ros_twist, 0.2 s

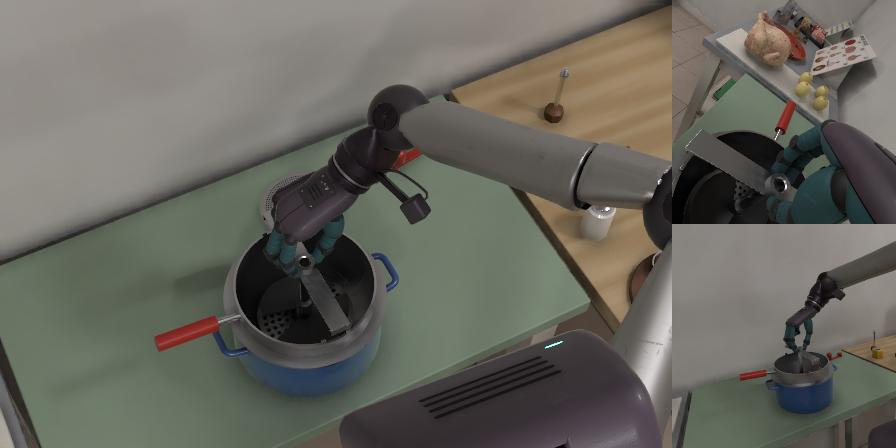R 470 237 179, -4 9 -100, -33 94 10, 18, tips 14 29 124, 23 62 125, 6 62 125, -10 43 56, -22 42 51. Camera -263 298 1364, 55 -8 -83, -12 -99 1

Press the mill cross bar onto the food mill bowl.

twist: {linear: {x: 0.000, y: 0.001, z: -0.034}, angular: {x: 0.06, y: 0.00, z: 0.00}}
gripper: {position: 0.003}
thumb: {thumb_x: 0.000, thumb_y: 0.000, thumb_z: 0.000}
index: {index_x: 0.000, index_y: 0.000, index_z: 0.000}
middle: {middle_x: 0.000, middle_y: 0.000, middle_z: 0.000}
ring: {ring_x: 0.000, ring_y: 0.000, ring_z: 0.000}
little: {little_x: 0.000, little_y: 0.000, little_z: 0.000}
